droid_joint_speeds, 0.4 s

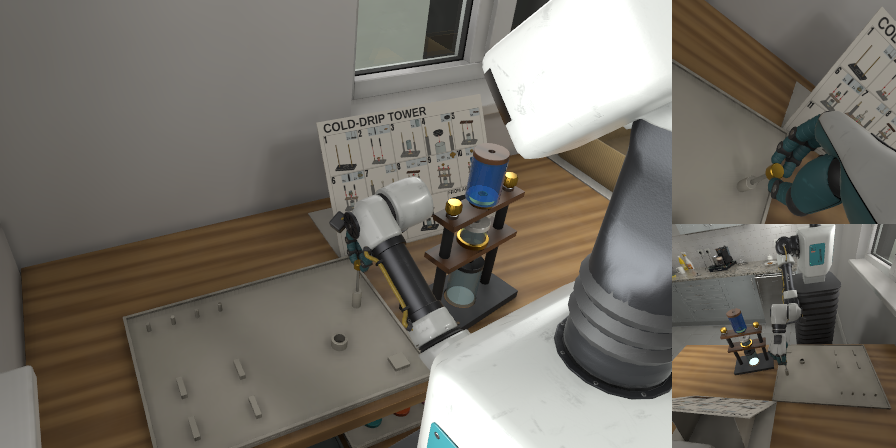R joints 25 -2 95 -8 -83 11, 559 -241 122, 0 1 -100, 98 -21 0, 9, tips 15 34 124, 23 61 125, 6 54 125, -10 40 59, -21 39 53. Torso joints 372. Base. Camera -101 271 825, 66 -45 -60, -54 -84 4

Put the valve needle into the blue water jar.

[0.17, -0.01, 0.16, -0.01, -0.32, -0.04, 1.00, 0.000, 0.000, 0.000, 0.000, -0.003, 0.001, 0.000, -0.003, -0.001, 0.000, 0.000, 0.000, -0.001, 0.003, -0.003, 0.000, 0.000, 0.000, 0.000]
